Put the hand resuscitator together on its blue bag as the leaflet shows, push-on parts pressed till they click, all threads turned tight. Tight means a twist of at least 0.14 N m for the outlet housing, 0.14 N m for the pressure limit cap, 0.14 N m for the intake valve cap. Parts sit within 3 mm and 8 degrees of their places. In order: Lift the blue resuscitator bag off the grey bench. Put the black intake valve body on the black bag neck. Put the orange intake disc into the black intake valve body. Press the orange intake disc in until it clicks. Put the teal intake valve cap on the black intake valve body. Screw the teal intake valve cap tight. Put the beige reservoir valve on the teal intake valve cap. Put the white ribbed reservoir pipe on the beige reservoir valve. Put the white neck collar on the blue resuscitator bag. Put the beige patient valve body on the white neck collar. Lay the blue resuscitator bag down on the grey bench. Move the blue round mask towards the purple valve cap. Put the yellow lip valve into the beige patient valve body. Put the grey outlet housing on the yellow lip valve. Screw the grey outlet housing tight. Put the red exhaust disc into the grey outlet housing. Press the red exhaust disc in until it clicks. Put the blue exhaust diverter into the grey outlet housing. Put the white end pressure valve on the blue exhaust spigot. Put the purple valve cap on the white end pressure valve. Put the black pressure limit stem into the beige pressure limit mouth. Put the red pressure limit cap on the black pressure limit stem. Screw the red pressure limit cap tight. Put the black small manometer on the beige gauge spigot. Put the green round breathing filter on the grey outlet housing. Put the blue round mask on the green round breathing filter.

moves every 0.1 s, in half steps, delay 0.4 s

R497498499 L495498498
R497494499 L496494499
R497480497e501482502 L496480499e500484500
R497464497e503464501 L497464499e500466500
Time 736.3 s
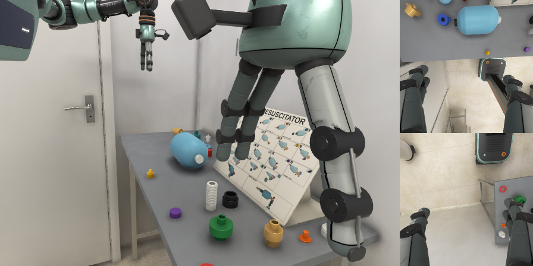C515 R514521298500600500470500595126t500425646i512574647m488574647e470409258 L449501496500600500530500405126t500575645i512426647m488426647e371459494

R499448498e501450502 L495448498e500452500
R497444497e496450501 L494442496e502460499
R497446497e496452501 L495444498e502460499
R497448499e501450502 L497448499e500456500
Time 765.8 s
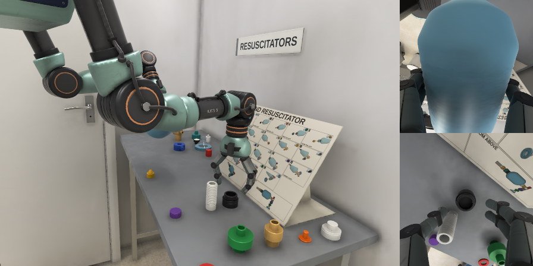C515 R526581418500600500588501453067t500458646i512541646m488541646e467517363 L467546480537582457569507572117t500567647i512433647m488432647e389516453

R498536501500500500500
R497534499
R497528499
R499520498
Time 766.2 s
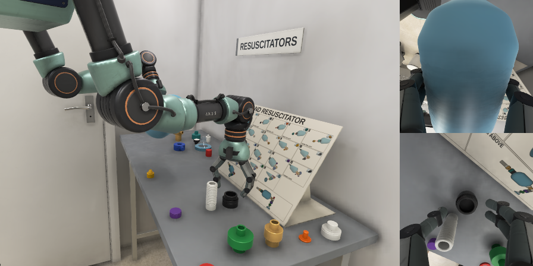C515 R526585418500600500588500453067t500458646i512541646m488541646e467517364 L467546480537582457569507572117t500567647i512433647m488432647e389516453

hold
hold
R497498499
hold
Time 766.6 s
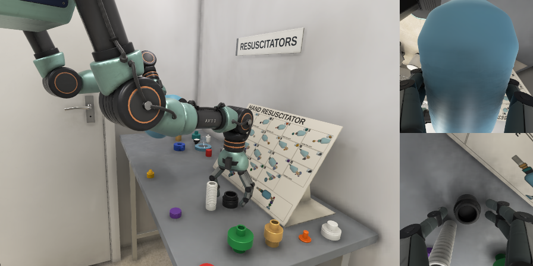C515 R526592418500600500588500453067t500458646i512541646m488541646e468517366 L467546480537582457569507572117t500567647i512433647m488432647e389516453

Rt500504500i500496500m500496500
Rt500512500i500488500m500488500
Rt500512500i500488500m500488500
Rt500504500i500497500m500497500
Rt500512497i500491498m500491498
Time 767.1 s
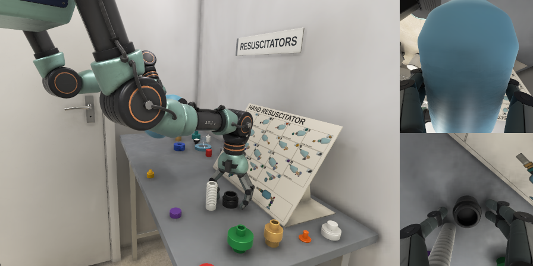C515 R526594418500600500588500453067t500458646i512541646m488541646e468517366 L467546480537582457569507572117t500567647i512433647m488432647e389516453

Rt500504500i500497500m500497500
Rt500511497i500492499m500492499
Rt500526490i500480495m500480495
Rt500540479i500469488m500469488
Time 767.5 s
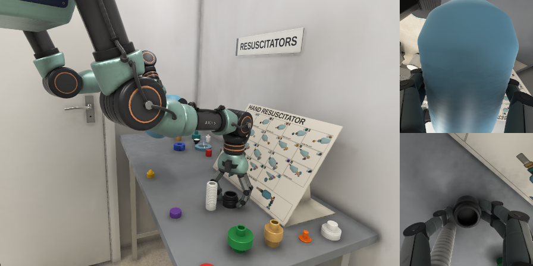C515 R526594418500600500588500453045t500469645i512531646m488531646e468517366 L467546480537582457569507572117t500567647i512433647m488432647e389516453

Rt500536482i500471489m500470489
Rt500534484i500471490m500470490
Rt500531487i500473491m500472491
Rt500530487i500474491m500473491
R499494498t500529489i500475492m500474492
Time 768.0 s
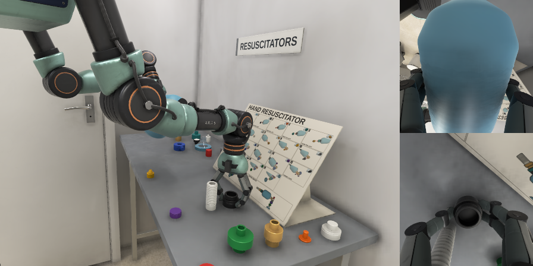C515 R526594418500600500588500453039t500473644i512529646m488529646e468517366 L467546480537582457569507572117t500567647i512433647m488432647e389516453

R500476500t500528489m500475492
R499456503501498502500i500476492
R491432512506494504500t500528489i500477493
R485416522513490508500t500527490m500476493
R472416542524480515500
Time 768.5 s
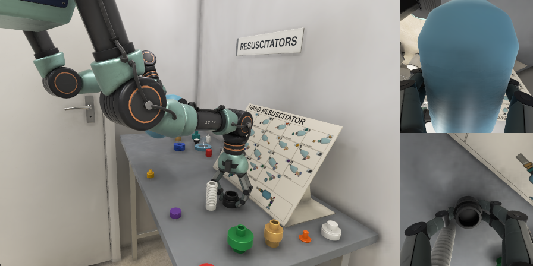C515 R526593418500600500588500453038t500473644i512528646m488529646e468517366 L467546480537582457569507572117t500567647i512433647m488432647e389516453

R459424559533470520500
R452426570540462522500
R449424573544460523500
R448418569550456521500t500526490i500479493m500478493
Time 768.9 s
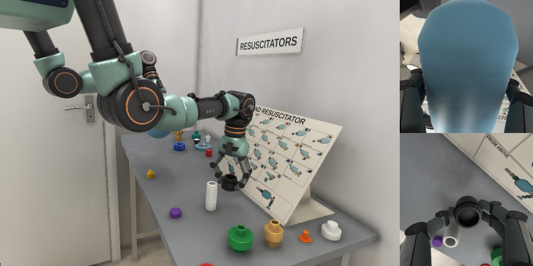C515 R524579422496600506591506458039t500473644i512528646m488529646e467517364 L467546480537582457569507572117t500567647i512433647m488432647e389516453

R448412563551456518500i500479494
R447406555552456516500t500526491
R446402546551456514500 L497496497
R448400538553456511500
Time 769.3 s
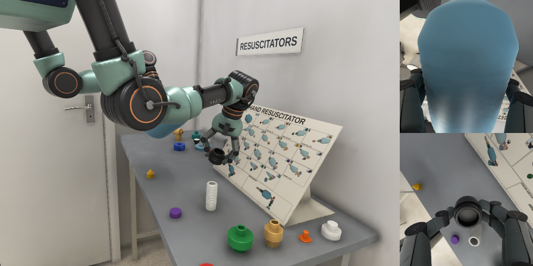C515 R514564437476592530595528488039t500473644i512528646m488529646e469517365 L467546480537582457569507572117t500567647i512433647m488432647e389516453

R449398531552458509500
R458416519542466506500
R470440511531476504500
R484468503516488503500t500525491i500480494m500479494
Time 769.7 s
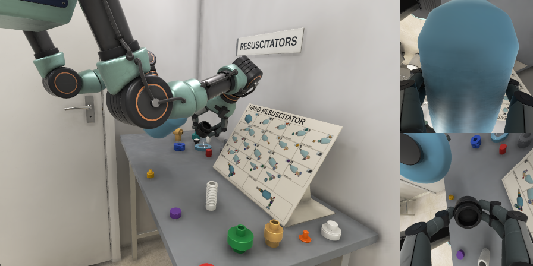C515 R503545448455574549589535529039t500473645i512528646m488529646e471516366 L467545480537582457569507572117t500567647i512433647m488432647e389516453

hold
R497498497501500502500
hold
hold
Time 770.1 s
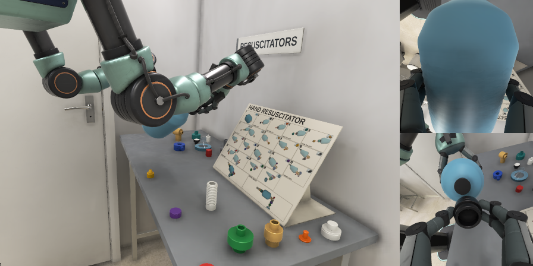C515 R495529452441558556579526556039t500473645i512528646m488529646e473515366 L467545480537582457569507572117t500567647i512433647m488432647e389516452

R489488517499500498500
R477478531
R474476535497498499500
R478484527
